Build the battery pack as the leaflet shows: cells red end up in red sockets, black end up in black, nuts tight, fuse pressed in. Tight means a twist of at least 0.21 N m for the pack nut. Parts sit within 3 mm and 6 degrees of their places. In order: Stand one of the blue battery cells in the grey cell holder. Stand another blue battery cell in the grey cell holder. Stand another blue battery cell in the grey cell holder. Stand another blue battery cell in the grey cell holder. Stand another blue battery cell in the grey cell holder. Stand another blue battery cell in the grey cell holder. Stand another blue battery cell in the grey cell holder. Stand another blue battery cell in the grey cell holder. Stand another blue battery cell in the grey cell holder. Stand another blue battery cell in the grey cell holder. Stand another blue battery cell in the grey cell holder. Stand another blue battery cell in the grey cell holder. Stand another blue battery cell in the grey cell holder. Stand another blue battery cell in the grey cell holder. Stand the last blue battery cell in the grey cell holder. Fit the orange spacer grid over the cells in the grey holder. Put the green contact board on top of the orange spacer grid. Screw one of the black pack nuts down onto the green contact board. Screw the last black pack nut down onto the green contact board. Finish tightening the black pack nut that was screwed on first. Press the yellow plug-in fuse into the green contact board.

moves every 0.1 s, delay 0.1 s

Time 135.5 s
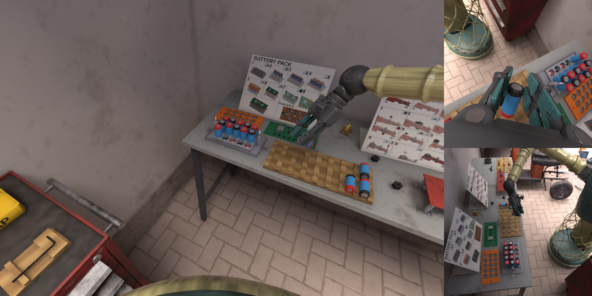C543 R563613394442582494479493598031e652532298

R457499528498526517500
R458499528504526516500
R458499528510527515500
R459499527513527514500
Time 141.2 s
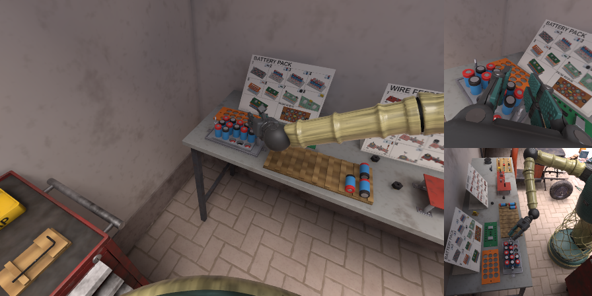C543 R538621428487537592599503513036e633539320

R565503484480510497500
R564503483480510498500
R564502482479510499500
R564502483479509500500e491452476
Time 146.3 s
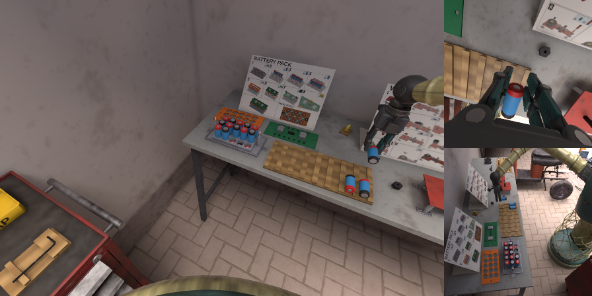C543 R641624399499600502591502459030e657524286

R450464513517492495500
R442479515519490495500
R439492516520489495500
R440497516521489496500
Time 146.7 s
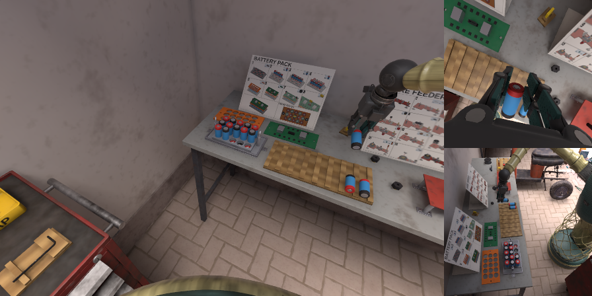C543 R618614405505595530596504472030e653513284

R440499515521489496500
R439498515521489495500
R442499514520490496500e474483519
R446499513518491497500
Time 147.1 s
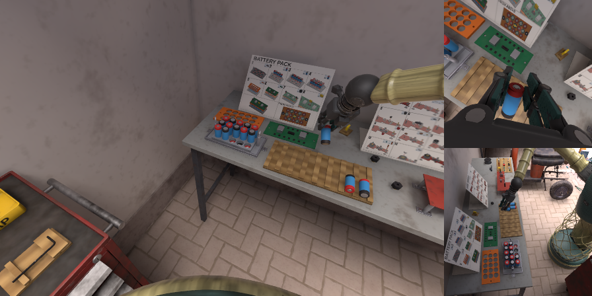C543 R595613411505583555599503487030e646507288

R447499513518491497500
R445500514519490498500
R442501515520490499500
R439500515520490500500
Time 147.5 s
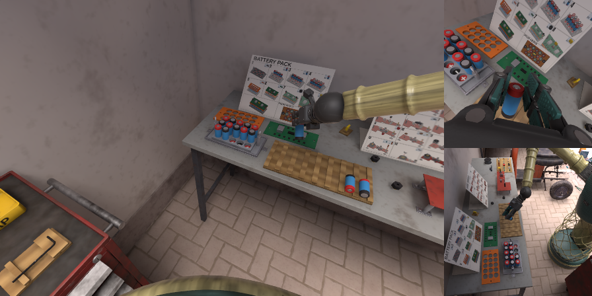C543 R568613418498563578600500503030e642515300

R438499515520490500500
R438498515520491500500
R438499515521491500500
R439499515521490500500
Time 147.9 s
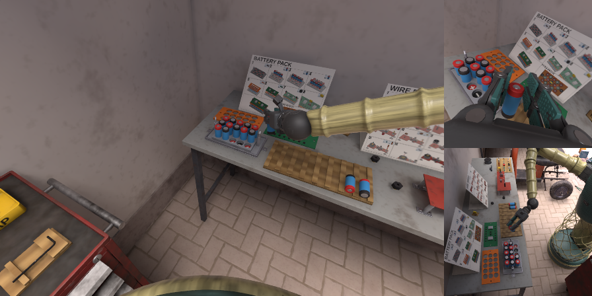C543 R545612424489542590599497514030e640529311

R440502514520490500500e478545534
R442507513519491500500e473546534
R449517511517492500500e474548530
R462529509513494500500e478548524
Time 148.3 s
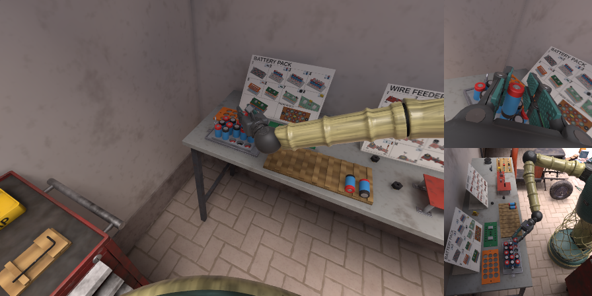C543 R520614430476515596596491525030e630547325

R477535506508496501500e483542517
R490537502504498501500
R498532500
R501521500
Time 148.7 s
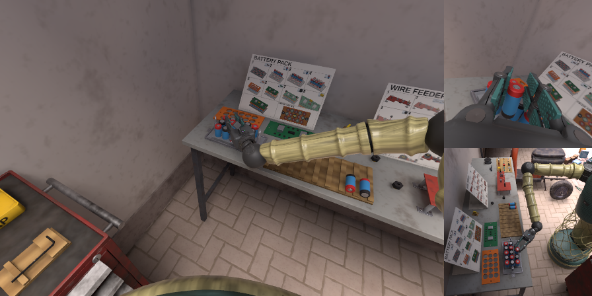C543 R511628432471505596595489529030e623564333

R500512500
R500504500500500499500
hold
hold
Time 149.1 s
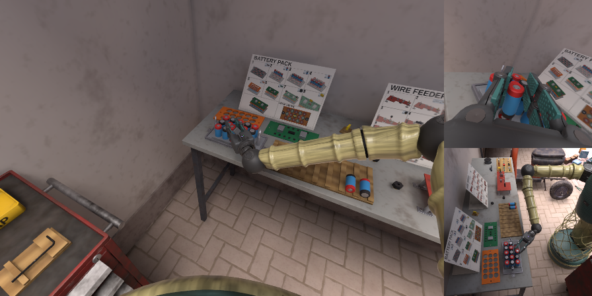C543 R511632432471505596595488529030e622568334

hold
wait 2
R500502500
R501505500
R500506500
